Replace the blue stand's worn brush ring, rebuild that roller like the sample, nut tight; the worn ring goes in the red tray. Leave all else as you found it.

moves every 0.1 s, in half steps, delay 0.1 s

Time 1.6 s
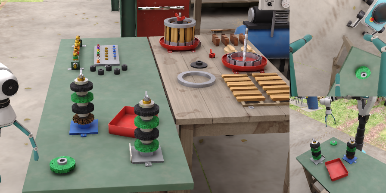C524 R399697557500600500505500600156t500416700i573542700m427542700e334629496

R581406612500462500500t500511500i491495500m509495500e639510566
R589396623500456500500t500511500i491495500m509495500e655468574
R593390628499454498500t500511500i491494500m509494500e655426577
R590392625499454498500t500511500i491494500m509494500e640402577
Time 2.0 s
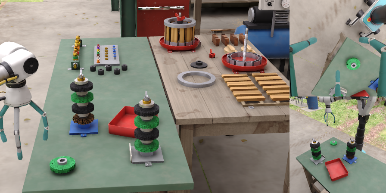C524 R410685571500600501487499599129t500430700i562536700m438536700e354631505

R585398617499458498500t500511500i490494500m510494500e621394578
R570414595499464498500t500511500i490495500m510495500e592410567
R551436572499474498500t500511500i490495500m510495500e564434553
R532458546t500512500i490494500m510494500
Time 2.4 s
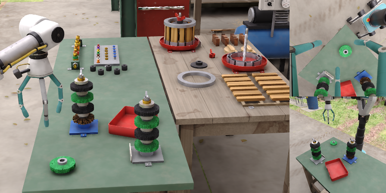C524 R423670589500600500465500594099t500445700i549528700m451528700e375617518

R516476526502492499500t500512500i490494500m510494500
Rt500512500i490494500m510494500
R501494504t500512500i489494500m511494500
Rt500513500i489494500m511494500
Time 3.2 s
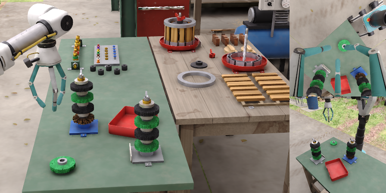C524 R428665595500600500458500591042t500473700i524514700m476514700e380612522

R496496505t500501500i498499500m502499500
Rt500499500
hold
hold
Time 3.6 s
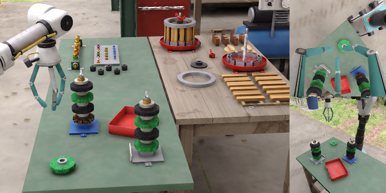C524 R427665595500600500458500591034t500476699i520512700m480512700e380612523

hold
B500501500
B500506500
B501514500
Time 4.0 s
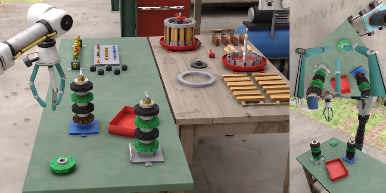C524 R427665595500600501458500591036t500476699i521512700m479512700e380612523

B501525500
B502536500
B502545499
B503553499
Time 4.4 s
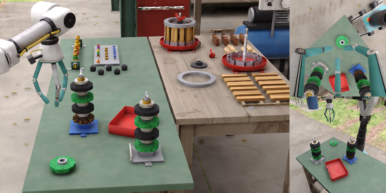C524 R429665605500600501458499591036t500476699i521512700m479512700e382612533

B503559499
B503564500
B503567500
B503570500
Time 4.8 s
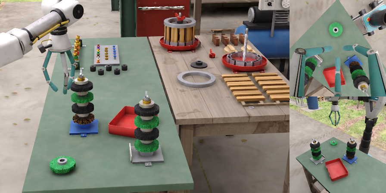C524 R432665631500600500458500591036t500476699i521512700m479512700e385612557

B504572499
R497498500 B504572499
B504570499
B503567500
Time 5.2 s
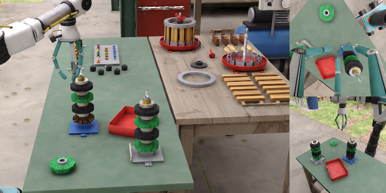C524 R435665660500600500458500591036t500476699i521512700m479512700e388612585

B503562500
B503556500
B503549499
B502541499
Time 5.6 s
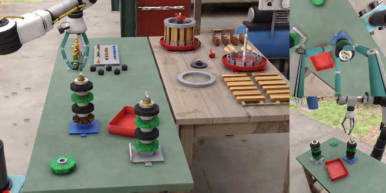C524 R438665685500600500458500591036t500476699i521512700m479512700e390612610

B501531500
B501521500
B501511500
hold
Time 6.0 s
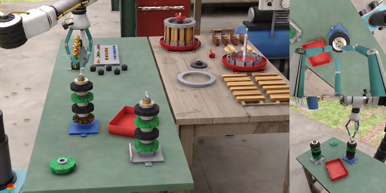C524 R440665697500600500459500591036t500476699i521512700m479512700e391612623

hold
R497498495500500500500
hold
hold
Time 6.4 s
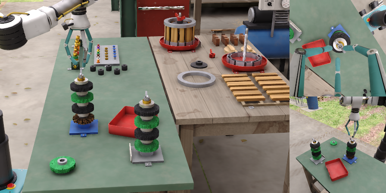C524 R440665696500600501459500591036t500476699i521512700m479512700e391612624

hold
R497504507 B500500500
R497514502
R496532498
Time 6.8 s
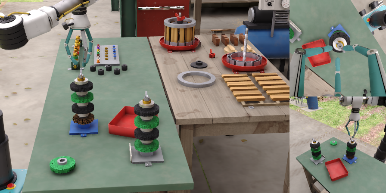C524 R440665697500600500458500591036t500476699i521512700m479512700e392612625

R495548496500498500500
R495558496
R494560499
R497550500
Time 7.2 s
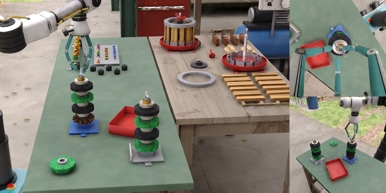C524 R439672696500600500458500591036t500476699i521512700m479512700e391615623

R498536501499494498500
R501522504499466498500
R503510508499432498500
R505502511500404500500
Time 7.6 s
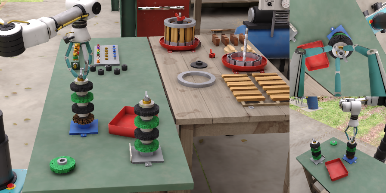C524 R439678695500600500451500587036t500476699i521512700m479512700e390618623

R505498511500390500500
R505498511500384500500
R504498512500382500500
R502498513500380500500
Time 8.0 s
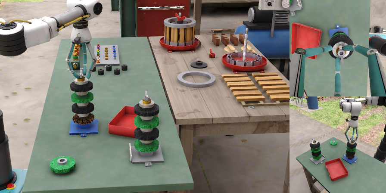C524 R440679697500600500412500548036t500476699i521512700m479512700e391617624

R500498514500380500500
R499498516500380500500
R496498515500380500500i500497499
R496498515500380500500
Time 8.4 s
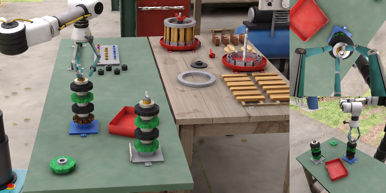C524 R441679698500600500401500488037t500476699i521515700m479511700e392617625

R495498513500386500500i499496499e503488500
R495498511500416500500e500492500
R497498507500450500500i499495499e498494497
hold
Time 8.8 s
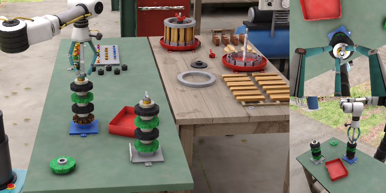C524 R440679700500600500422500438037t500476699i521515699m479512700e393616626

R498498504i499494499
Ri499494500
hold
hold
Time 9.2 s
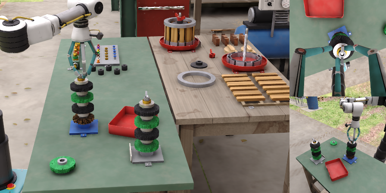C524 R440679700500600500425500433036t500476699i521513699m479512700e393615626

hold
Rt500499500i500496499m499500500
Rt500493500i505499499m494503500
Rt500488500i512503499m489506500
Rt500485500i518508499m486508499
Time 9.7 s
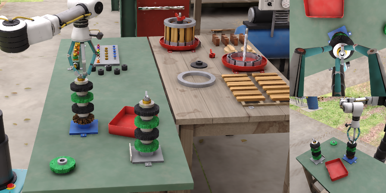C524 R440679700500600500425500433040t500473699i523512699m477513700e393615626

Rt500484500i517511500m485509500
Rt500483500i514511501m485509500
Rt500483500i512510501m485509500
Rt500484500i512509500m486508500
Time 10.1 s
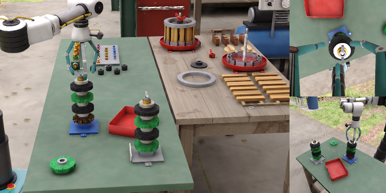C524 R440679700500600500425500433084t500452699i544523699m459524700e393615626

Rt500484500i513509500m486508500
Rt500486500i512508500m487507500
hold
hold
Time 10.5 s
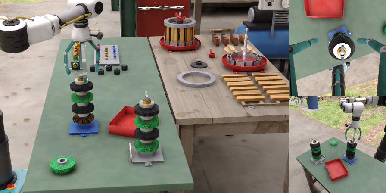C524 R440679700500600500425500433126t500430700i560535700m440535700e393615626

hold
R515496497
R539496490
R557496484
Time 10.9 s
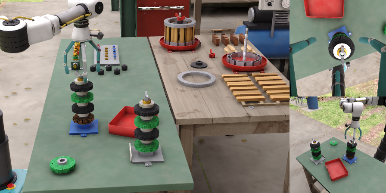C524 R441679700500600500426500433134t500427700i563537700m436536700e393615626

R565496481
R551498486
hold
R505498482499504498500
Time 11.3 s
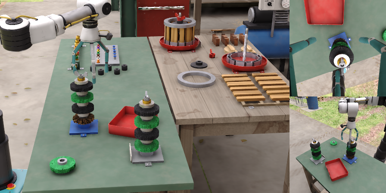C524 R450679697499600500426499433134t500427700i563537700m436536700e395615628

R483496463499508498500
R486496442499514498500
R496496429500516500500
R523498435500518500500m502503500
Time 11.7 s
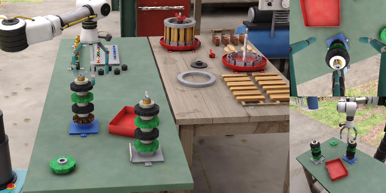C524 R449678692500600500423500437134t500427700i563537700m434534700e393615626

R546498451500518500500
R558498481500518500500m505503500
R560496512499518498500m507501500
R540496540499518498500m507498501
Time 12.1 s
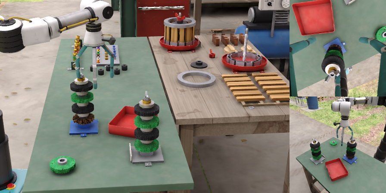C524 R455678684499600500417500444137t500427700i563537700m433541699e391614623

R516496557499518498500m506494501
R484496560499520498500m504493501
R455498554499520498500m502493501
R433498530500520500500m496495500
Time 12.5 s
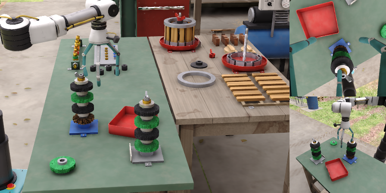C524 R458678691500600500412500452130t500427700i563537700m444539700e395614629

R421498502500520500500m493495500
R426498469500520500500m492498500
R443498440500518500500m493502499
R473496426500518500500m494504499
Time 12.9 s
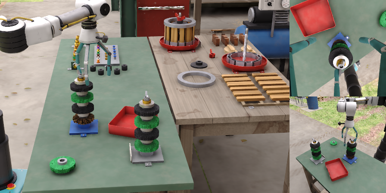C524 R448678691500600500408500462131t500427700i563537700m438530700e392615625

R503496424500518500500m497506499
R532496441500518500500m499505500
R551496461500518500500m503504500
R555496495500518500500m507502501
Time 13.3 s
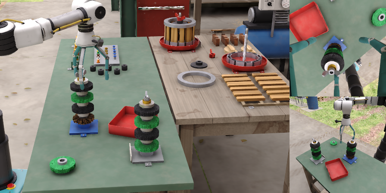C524 R448678681500600500404500471139t500427700i563537700m428538698e386615618

R552496525500518500500m510499501
R530496550500518500500m509494502
R506496567499520498500m507491502
R473498563499520498500m503492501
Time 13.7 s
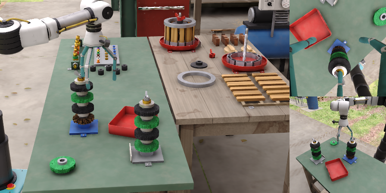C524 R455678682499600500402499480134t500427700i563537700m441544699e390615622

R444498552499520498500m498494500e497498495
R426498523500520500500m493495500
R417498493500520500500m489497499
R430496459500520500500m491501499
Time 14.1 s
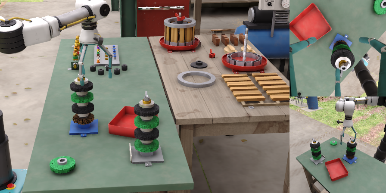C524 R448678689500600500401500490129t500427700i563537700m442532700e391615624

R449498438500520500500m493504499
R480496431500518500500m496505499
R509496433498518501500
R537496452498518501500m503504500
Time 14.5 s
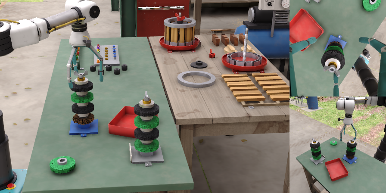C524 R442678681501600500400501500137t500427700i563537700m429534699e383615616

R554496476500518500500m507502501
R555496508500518500500m510499502
R547496538500518500500m509494502
R523496560499520498500m507491502
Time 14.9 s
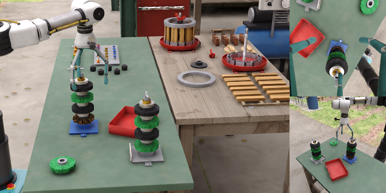C524 R448678676500600500400500509137t500427700i563537700m437547699e383615616

R494498571499520498500m502492501
R460498565499520498500m496494500
R432498546499520498500m492496500
R419498518500520500500m489497499
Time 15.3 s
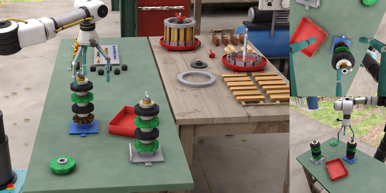C524 R447678685500600500402500519128t500427700i563537700m445534700e388615621

R418498484500520500500m491500499
R436496455500520500500m493502499
R458496437500518500500m496505499
R490496434500518500500m499504500
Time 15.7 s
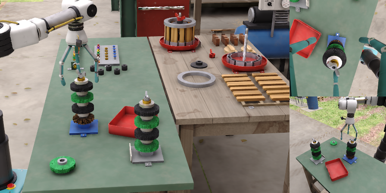C524 R437677683500600499404501529135t500427700i563537700m431532699e382616616

R520496442500518500500m503503500
R543496464500518500500m507502501
R556496490500518500500m510499501
R553496524500518500500m509494502
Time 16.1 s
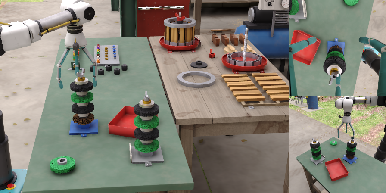C524 R439677674500600500407500538139t500427700i563537700m432545698e377615611

R540496550499520498500m507490502
R511498568499522498500
R481500574499522498500m495494500e526498523
R449498560499522498500m491496500e502502503
